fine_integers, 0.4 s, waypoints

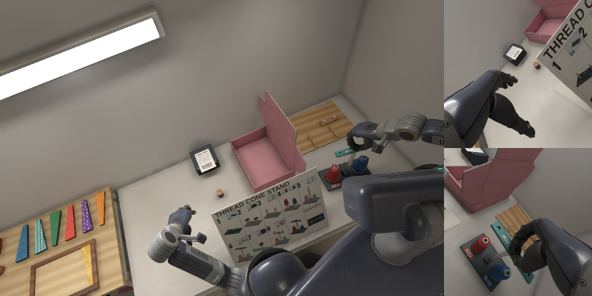R 375 -315 240, -1 -1 -100, 97 26 -1, 18, tips 8 30 123, 25 61 124, 7 64 125, -10 40 59, -21 39 54. L 401 381 218, 0 0 -100, -90 43 0, 96, tips 15 12 123, 21 -106 124, 4 -106 125, -13 -107 122, -28 -104 102. Base. Camera 17 249 1151, 56 -10 -82, -41 -89 -18
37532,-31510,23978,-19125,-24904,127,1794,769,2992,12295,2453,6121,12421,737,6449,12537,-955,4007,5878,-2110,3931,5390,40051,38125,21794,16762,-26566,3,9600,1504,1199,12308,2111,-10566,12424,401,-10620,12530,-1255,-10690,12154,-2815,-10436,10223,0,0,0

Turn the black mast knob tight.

37653,-31670,24017,-24043,-20278,51,177,2200,5769,11239,2175,4995,11984,552,4769,11792,-1004,4149,5633,-2106,4029,5230,40023,38038,21820,16765,-26573,-5,9600,1502,1198,12309,2112,-10566,12424,401,-10619,12530,-1257,-10690,12154,-2817,-10436,10223,-4,-3,-6
